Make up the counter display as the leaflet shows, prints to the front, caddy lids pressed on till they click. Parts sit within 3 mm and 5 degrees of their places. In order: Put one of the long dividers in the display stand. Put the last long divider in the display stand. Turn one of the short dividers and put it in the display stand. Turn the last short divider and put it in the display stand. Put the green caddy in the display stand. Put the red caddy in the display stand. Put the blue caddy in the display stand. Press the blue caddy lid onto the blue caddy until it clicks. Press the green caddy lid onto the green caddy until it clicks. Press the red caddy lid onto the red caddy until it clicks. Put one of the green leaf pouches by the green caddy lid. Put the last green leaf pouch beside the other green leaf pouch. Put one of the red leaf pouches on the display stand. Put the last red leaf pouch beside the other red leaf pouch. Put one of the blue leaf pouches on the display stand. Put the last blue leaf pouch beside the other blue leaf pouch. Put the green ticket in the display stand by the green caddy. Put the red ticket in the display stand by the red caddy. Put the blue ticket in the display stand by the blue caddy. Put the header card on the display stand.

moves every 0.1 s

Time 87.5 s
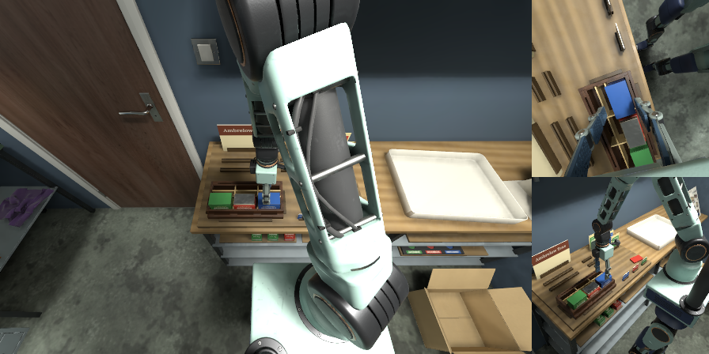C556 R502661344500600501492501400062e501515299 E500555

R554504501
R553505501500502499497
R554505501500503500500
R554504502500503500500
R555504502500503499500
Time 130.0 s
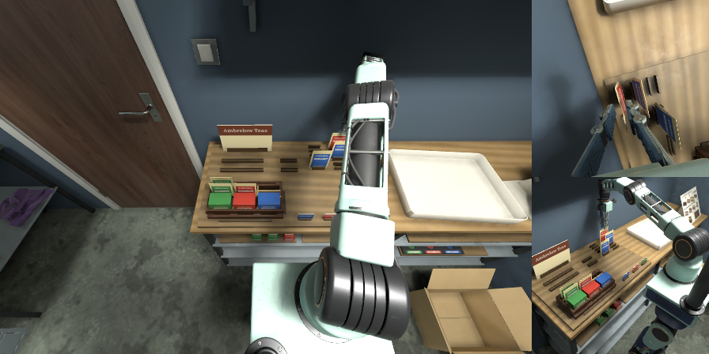C556 R586657423500600500499500400019e554569343 E500555

R501516500
R501515501500500499500
R500509500
hold
R500500500
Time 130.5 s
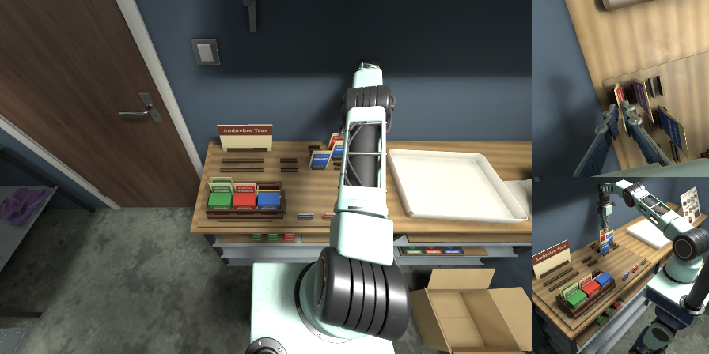C556 R586662423501600500499500400012e554572344 E500555

R501500500500500500488
hold
R500500500
hold
hold
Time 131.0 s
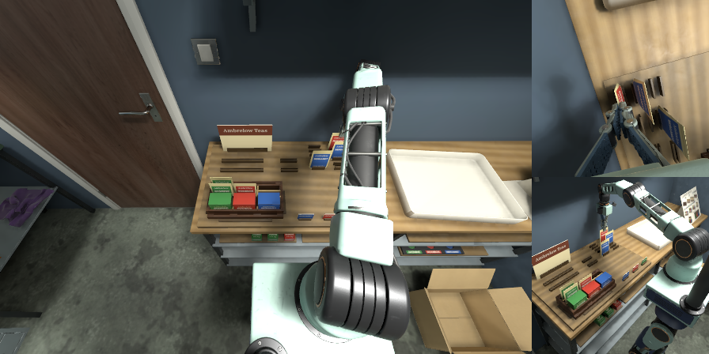C556 R586662423501600500499500400000e554573344 E500555

hold
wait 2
R500490500
R499479500
R491475500
R481478500
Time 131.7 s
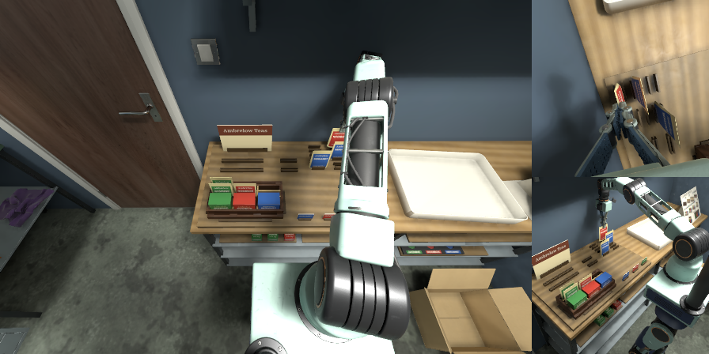C556 R583654423501600501499501400000e552568343 E500555

R472484500
R465491499
R457496495
R452497490
R451497482
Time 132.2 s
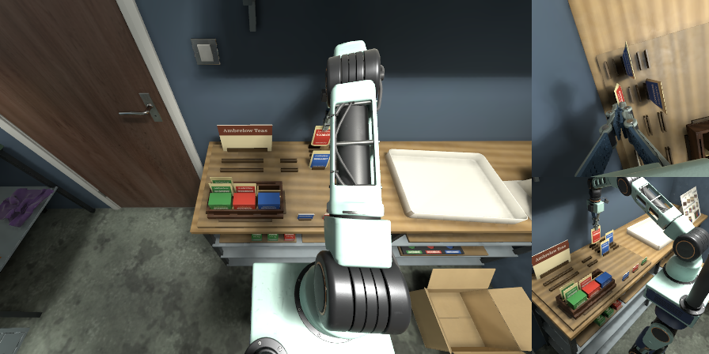C556 R561650420501600501499501400000e539554341 E500555

R453497476
R455497471
R457496469
R458497467
R458497467
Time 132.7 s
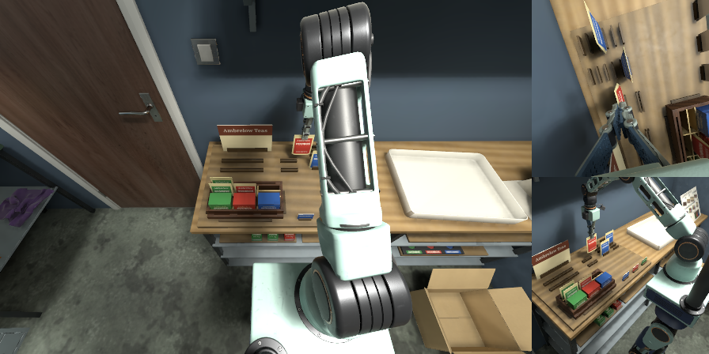C556 R537649404501600501499501400000e523536330 E500555

R458497468
R457497468
R457498467
R458498468
R457497468
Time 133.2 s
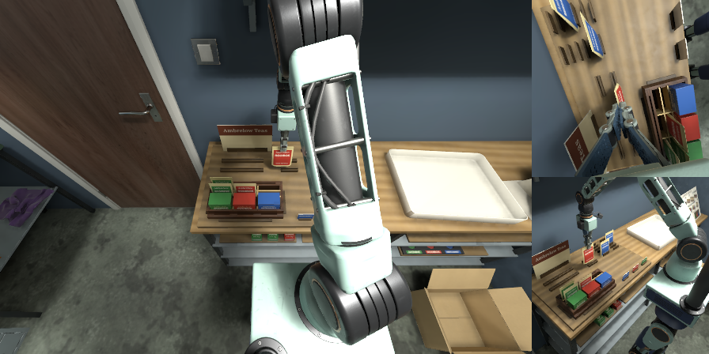C556 R513648386501600501499501400000e511525318 E500555

R458497468
R458498468
R460498470
R465498474
R471499477
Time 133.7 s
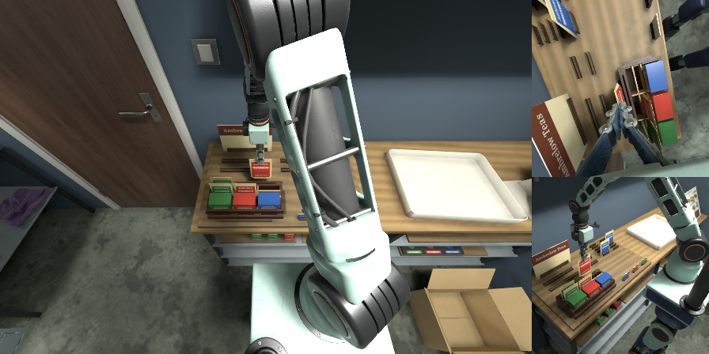C556 R492646370501600501499501400000e502519306 E500555

R477499482
R479500484
R481501486
R483502487
R484504488
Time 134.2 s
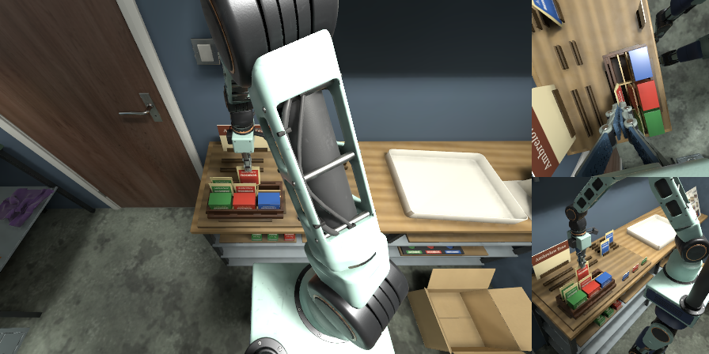C556 R481647362501600500499500400000e498517301 E500555

R486506490
R492505494
hold
hold
hold
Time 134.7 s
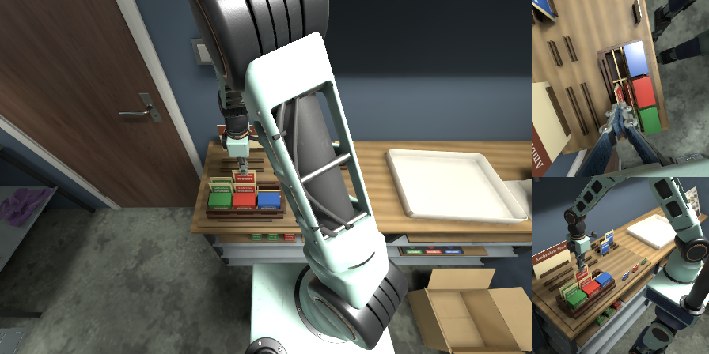C556 R478649360500600500499500400000e496518300 E500555

hold
R501502500
R501505500
R501510500
R500514500
R500517500
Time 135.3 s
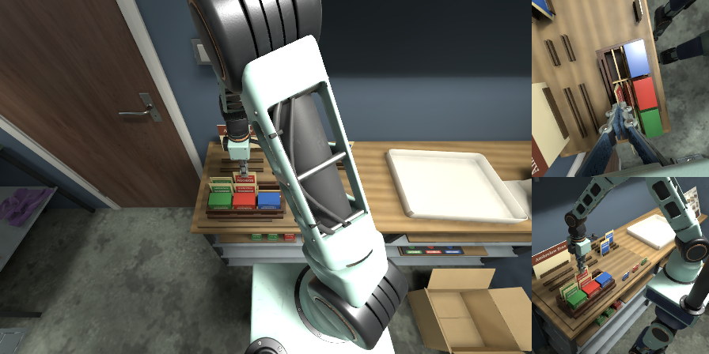C556 R479653360500600500499500400000e495519302 E500555

R500518500
R501516500
R500511500
R500507500
R500504500
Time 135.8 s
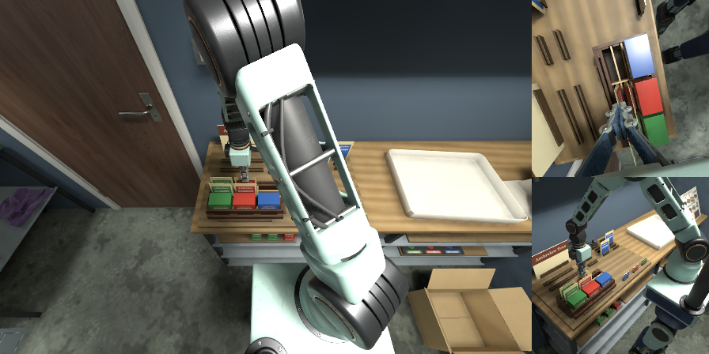C556 R479660360500600500499500400000e493523306 E500555

hold
hold
R500500500500500500510
R500500500500500500508
hold
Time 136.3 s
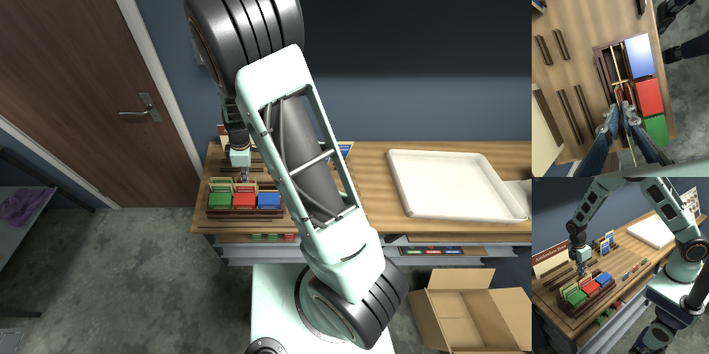C556 R479660360500600500499500400014e493523306 E500555

hold
hold
hold
R501490500
R503480501
R512480505
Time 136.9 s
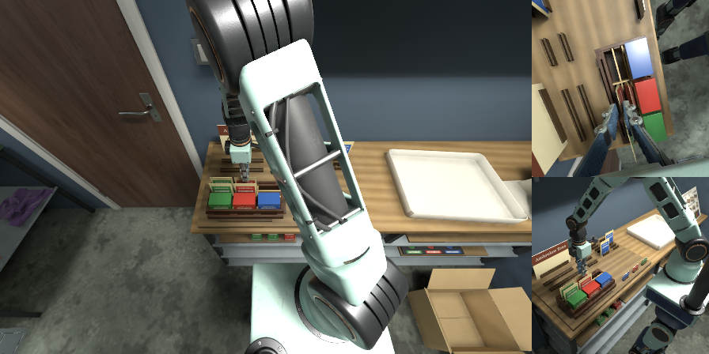C556 R480655360500600500499500400014e494521304 E500555

R521486510500500500503
R526492513
R528495513
R531498514
R534499515
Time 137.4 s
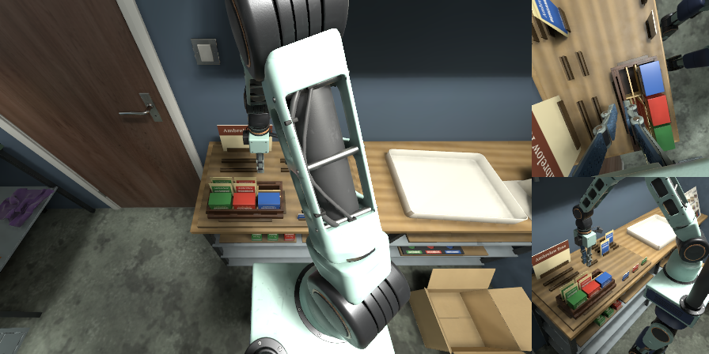C556 R495652367500600500499500400017e502519306 E500555

R540500518
R545501520500500500503
R547501521
R548501521500500500505
R548502521
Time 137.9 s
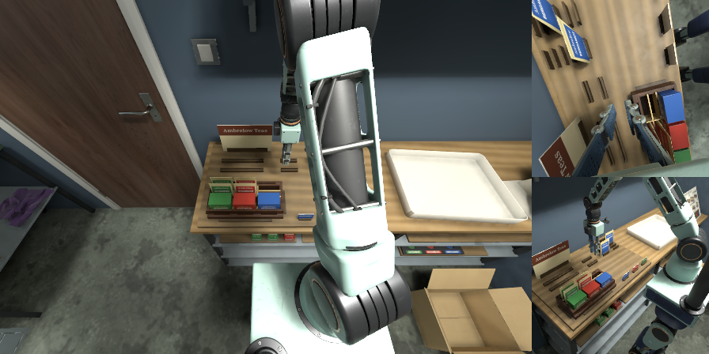C556 R520652378500600500499500400022e513521314 E500555

R548502521
R547501521
R545501521
R539502517
R532502514500500500503
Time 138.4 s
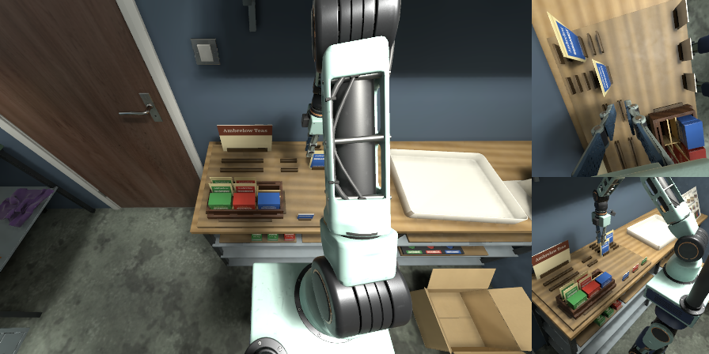C556 R544653389500600500499500400022e524527323 E500555

R528501512
R524502511
R521502510501500499500
R519504509
R518506508
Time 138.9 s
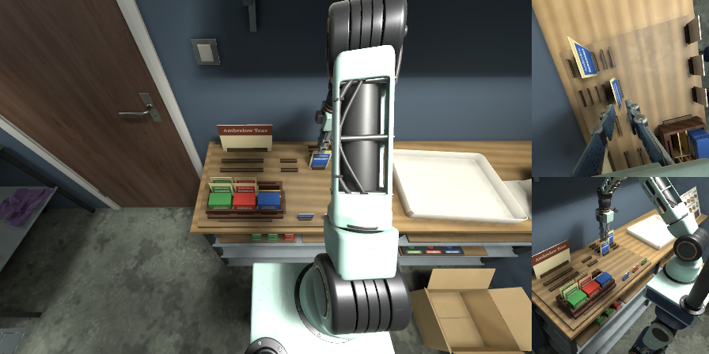C556 R557654394500600500500500400025e531532328 E500555

R515507507
R508505503
R502502501
R500500500
hold
R500501500500500500494
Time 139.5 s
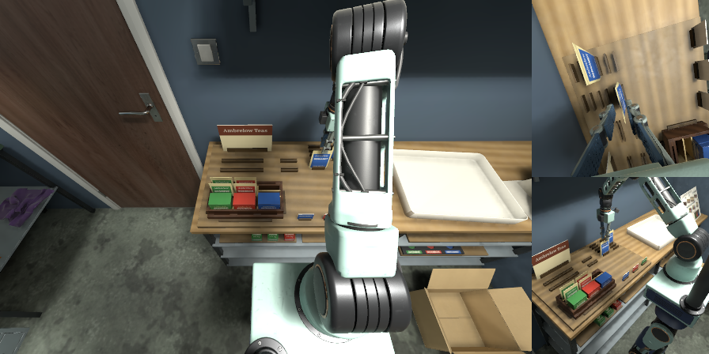C556 R560656396500600500499500400025e533534330 E500555

R500506500
R500512500500500500489
R500515500
R500514500
R500509499
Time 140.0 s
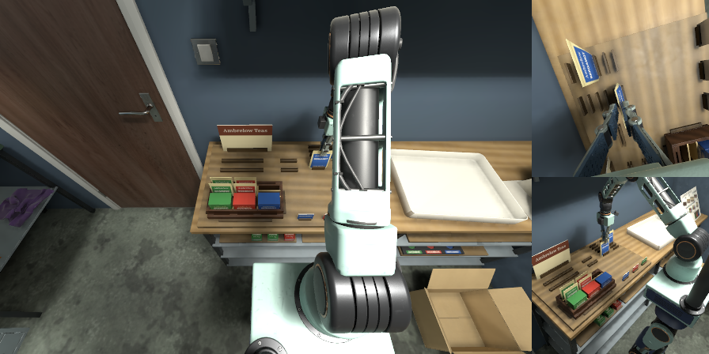C556 R560662396500600500500500400013e534538332 E500555

hold
hold
R500499501500500500488
hold
R500500500
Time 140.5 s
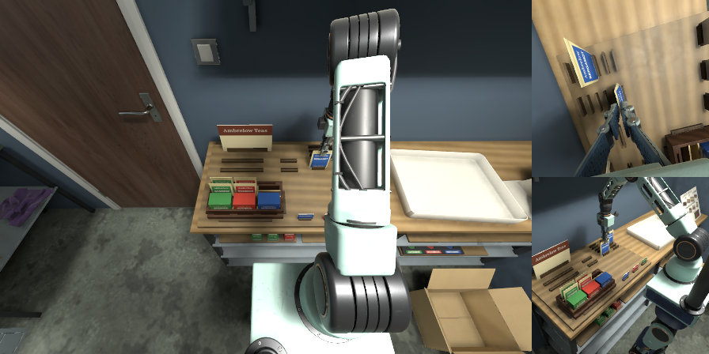C556 R560662396500600500499500400003e534538332 E500555

hold
hold
hold
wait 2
R500490500
R499480499
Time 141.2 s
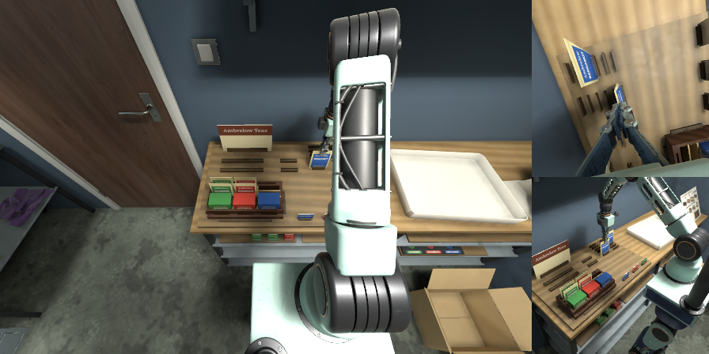C556 R560661395500600500500500400000e534537331 E500555

R493480494
R487486490
R484491489
R483493488
R482495487
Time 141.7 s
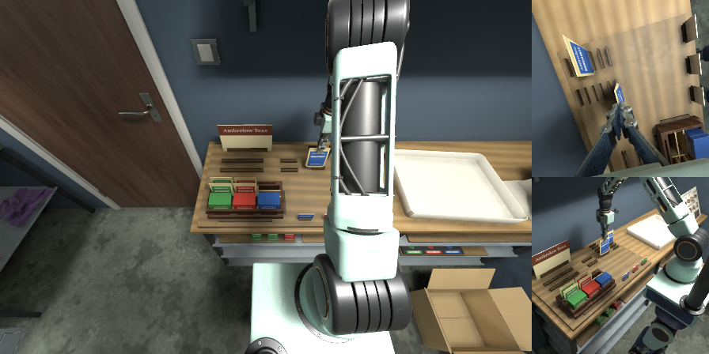C556 R553653391500600501499501400000e530529326 E500555

R480495485
R478494483
R474494480
R467493476
R461492473
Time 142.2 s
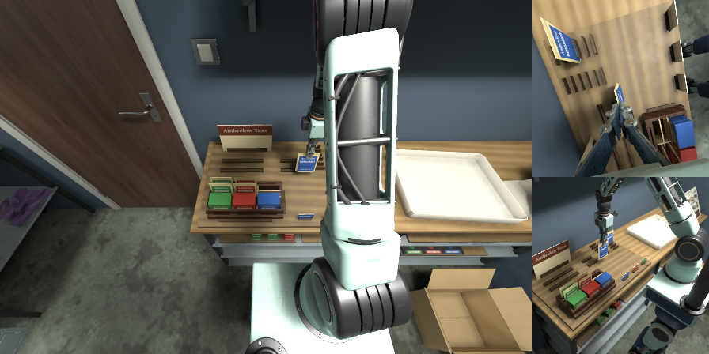C556 R539650380500600501499501400000e522522317 E500555

R459491470
R459491469
R460492471
R463494473
R468496476
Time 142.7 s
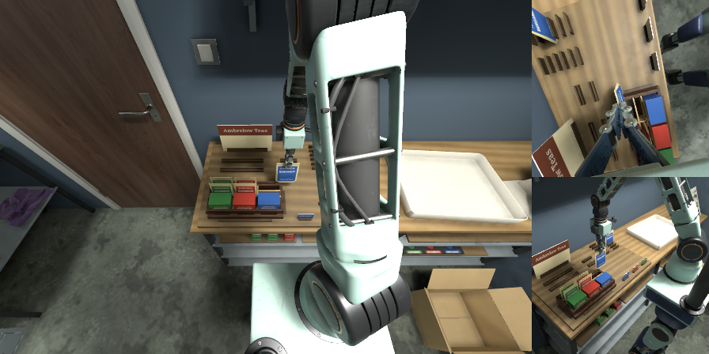C556 R517646365500600501500501400000e514513304 E500555

R472497479
R474499481
R476502483
R481507486
R486510490
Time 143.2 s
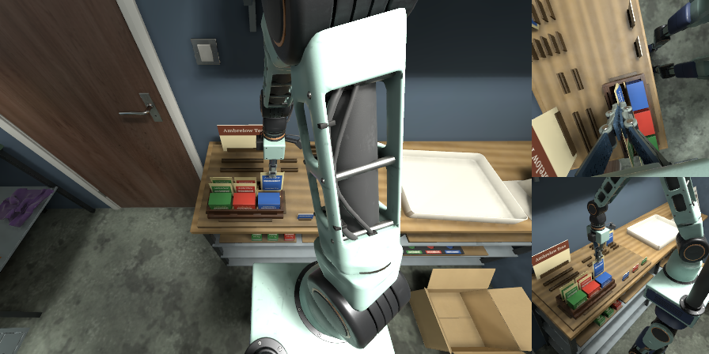C556 R503647355500600500499500400000e509511297 E500555

R493508495
hold
R500500499
hold
R500500500
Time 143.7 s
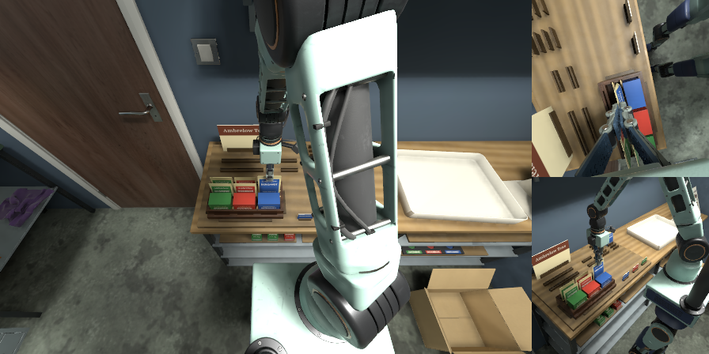C556 R501649353500600500499500400000e508511298 E500555

hold
R500501500
R500503500
R500507500
R500512500
R500516500
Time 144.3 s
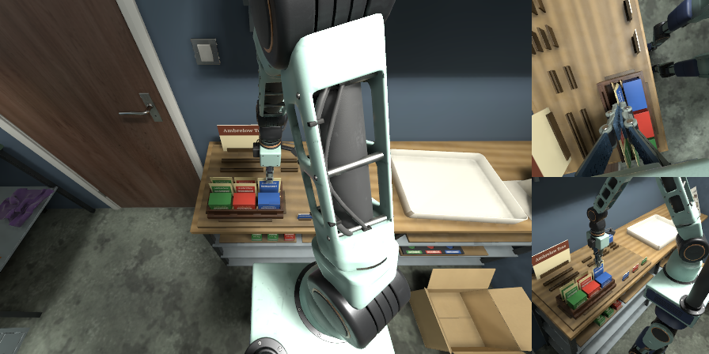C556 R501653353500600500499500400000e507513300 E500555

R500518500501500500500
R500517500
R500513500
R500509500
R500506500
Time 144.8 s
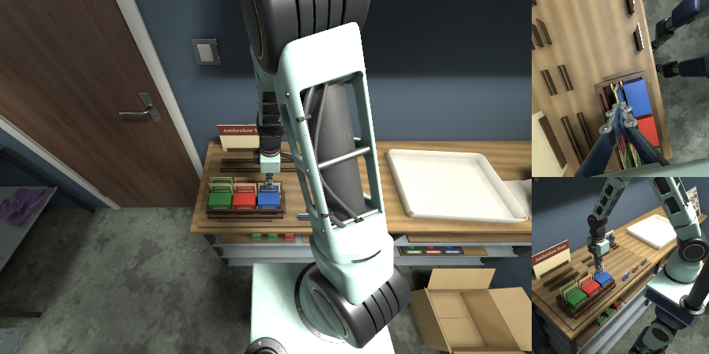C556 R501660353500600501499501400000e505517305 E500555

R500503500
hold
hold
R500500500500500500510
R500500500500500500508
hold
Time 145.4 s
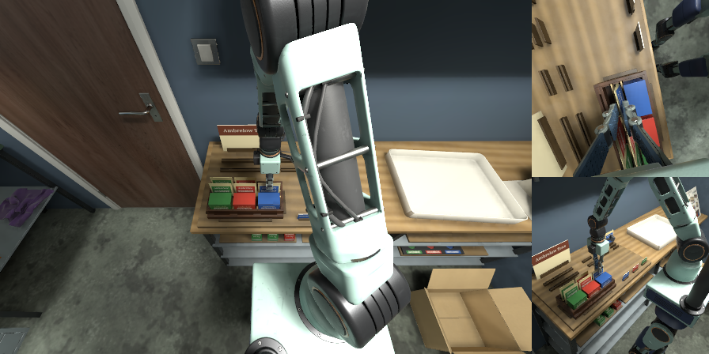C556 R501661353500600501499501400016e505517306 E500555

hold
hold
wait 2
R501490501
R503480502
R511479507
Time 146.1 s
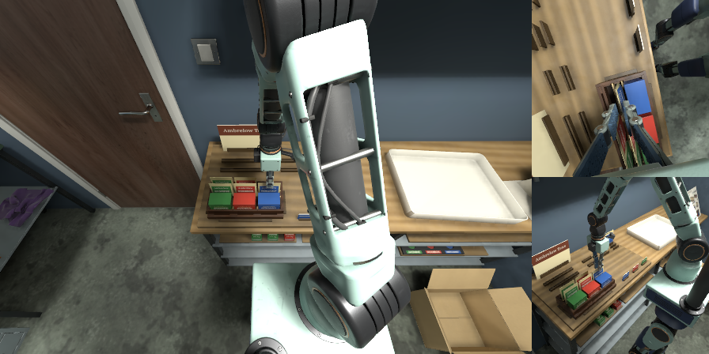C556 R502656354500600501499501400014e506515303 E500555

R519486513
R524492517e515500506
R526495518500500500503
R529497519
R532499522500500500504
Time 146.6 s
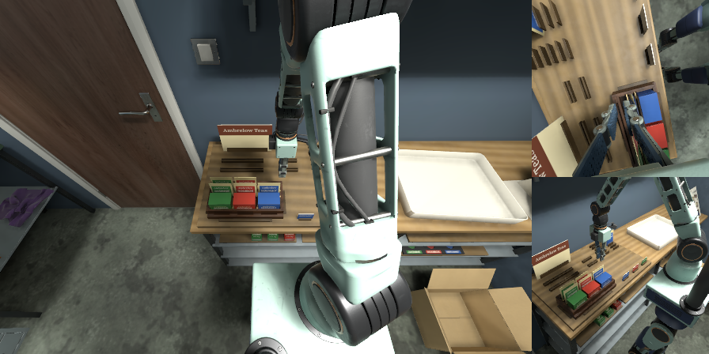C556 R515651363500600501500501400017e514514306 E500555

R536501524
R541501527
R544501529
R544501530500500500503
R544501530
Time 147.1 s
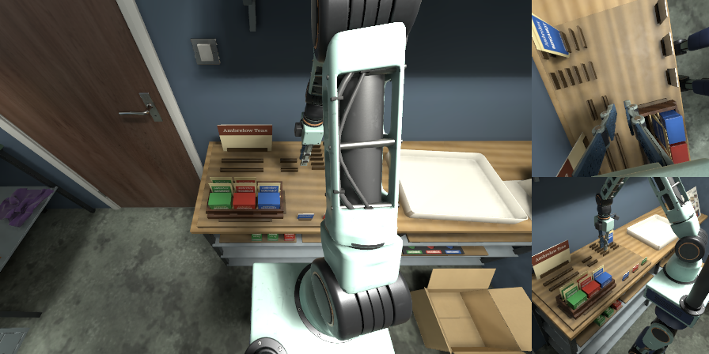C556 R537652377500600500500500400021e523521316 E500555

R544501530
R544501529
R543501529
R544502529
R542502528501500499503
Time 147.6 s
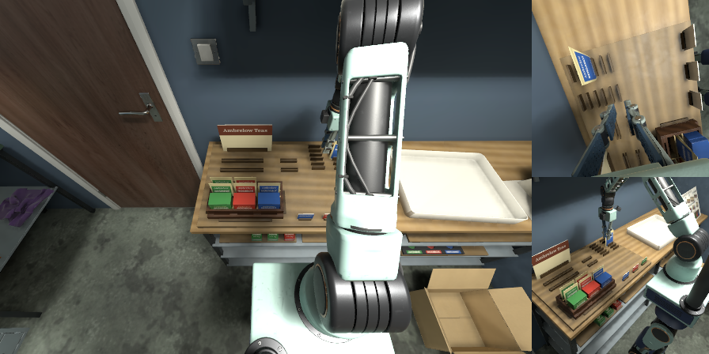C556 R562652393500600500500500400021e535531327 E500555

R536501524
R530501521501500500503
R525502517
R522502515
R520502513
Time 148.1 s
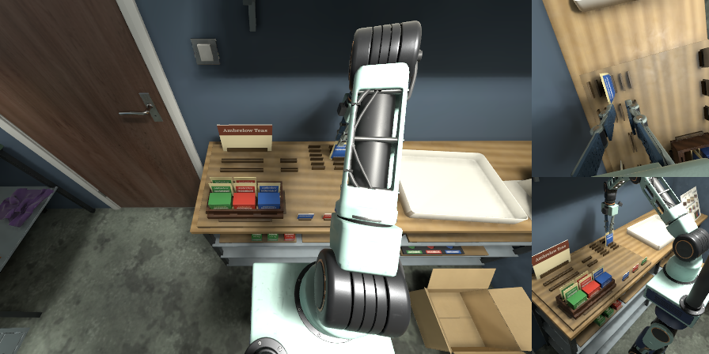C556 R578653404500600500500500400025e545542334 E500555

R518504512
R516506511
R514507510
R508505506
hold
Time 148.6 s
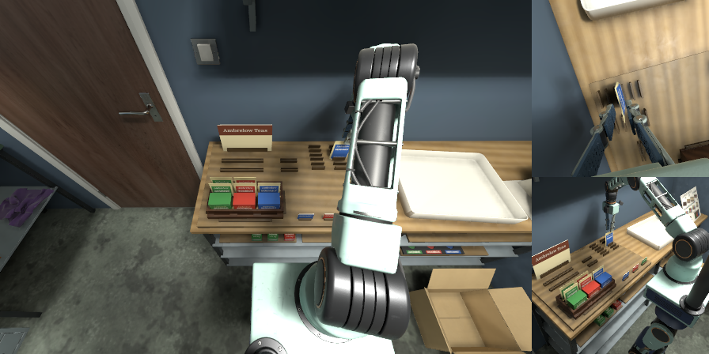C556 R586656409500600500499500400025e550551337 E500555

R500500500
hold
hold
hold
R500506500500500499494
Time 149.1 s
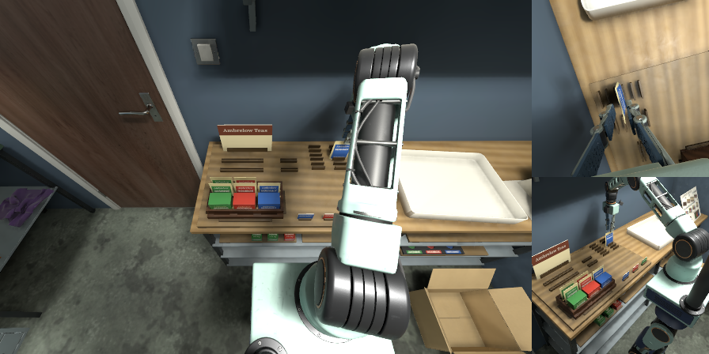C556 R586656409500600501499501400025e550550337 E500555

R500512500500500500487
R500515500500500500500
R500514500
R500509500
R500503500
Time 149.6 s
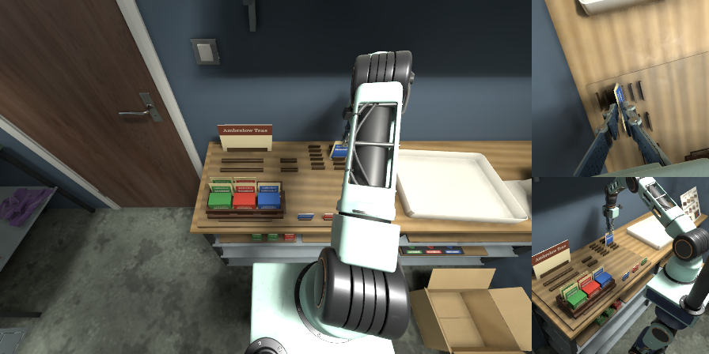C556 R586662409500600500499500400012e551554339 E500555

hold
R500499500500500500488
hold
R500500500
hold
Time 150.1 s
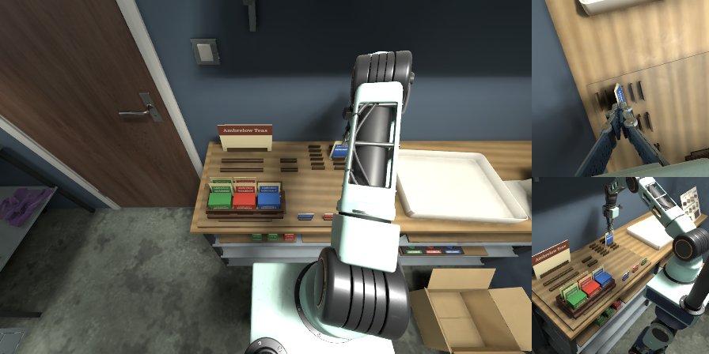C556 R586662409500600501499501400001e551554339 E500555

hold
hold
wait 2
R500490500
R499480499
R491476495
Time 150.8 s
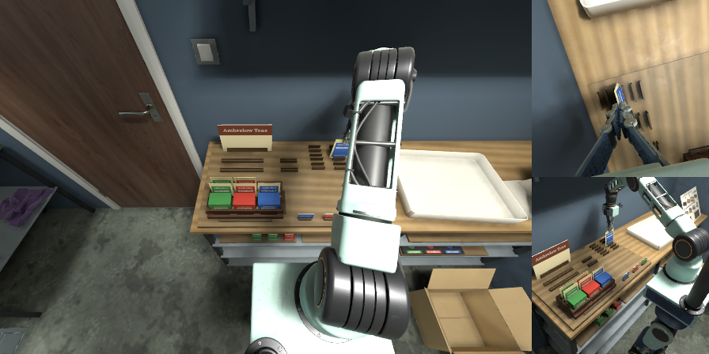C556 R586658409500600501499501400000e550551337 E500555

R482479490
R476485487
R475491485
R472495483
R469495482
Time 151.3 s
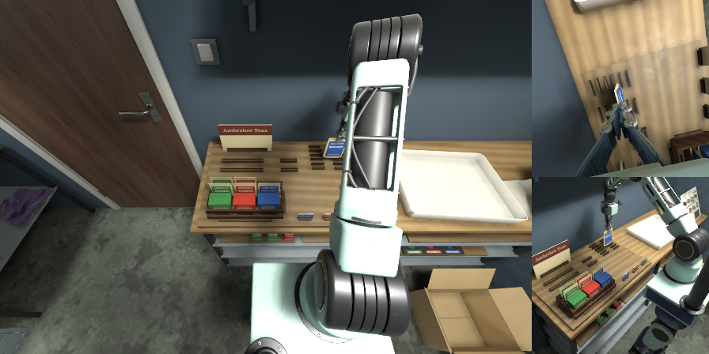C556 R573651402500600501499501400000e541538331 E500555

R464495479
R459496476
R456497474
R455497473
R455496473
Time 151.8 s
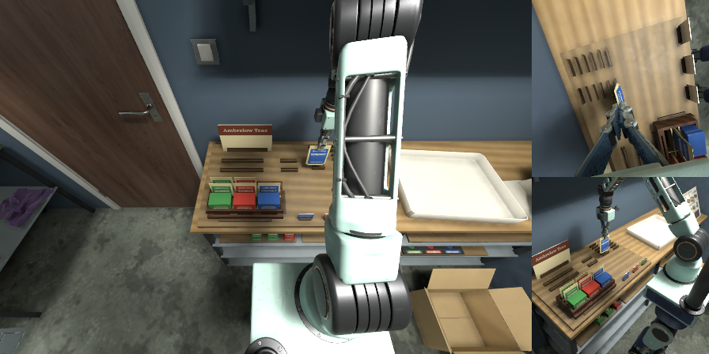C556 R551649389501600501499501400000e529526322 E500555

R454496473
R454497473
R455497473
R456497474
R457497475
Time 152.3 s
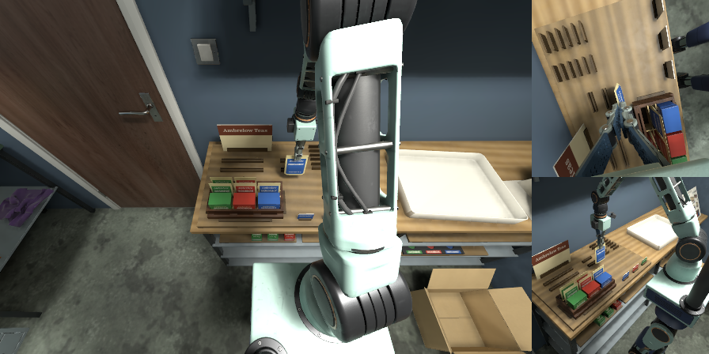C556 R526647374500600501499501400000e518517311 E500555

R463498478
R469498482
R475499485
R479500487
R481501489
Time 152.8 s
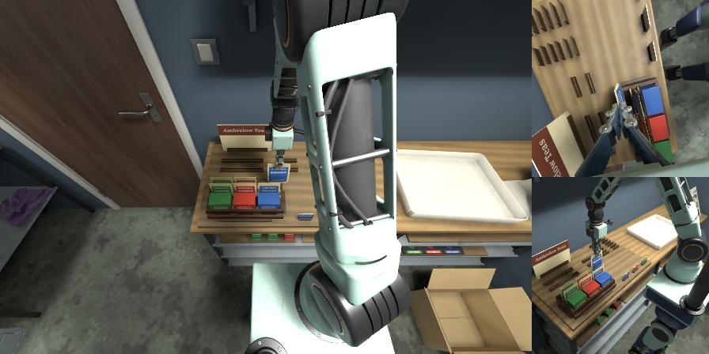C556 R510646365500600501499501400000e511514303 E500555

R481501489
R483504490
R486506492
R492505495
hold
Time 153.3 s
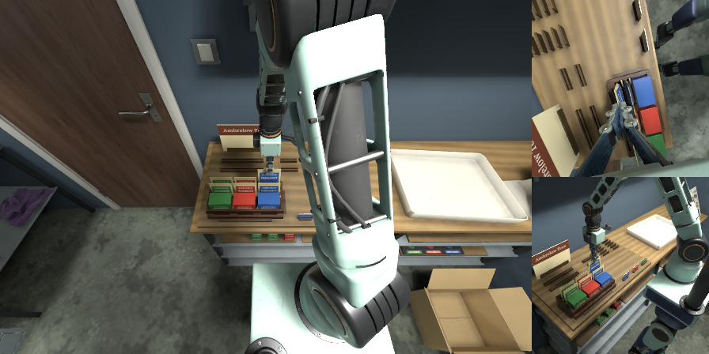C556 R502648360500600501499501400000e508514301 E500555

hold
hold
R500502500
R500505500
R501509500
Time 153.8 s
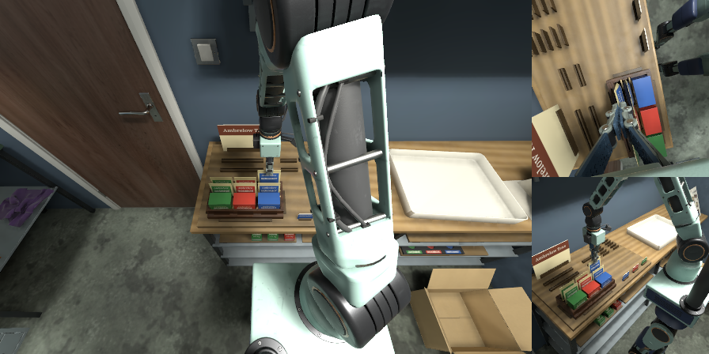C556 R501649360500600500499500400000e508514302 E500555

R500513500
R500517500
R500519500
R500516500
R500511500
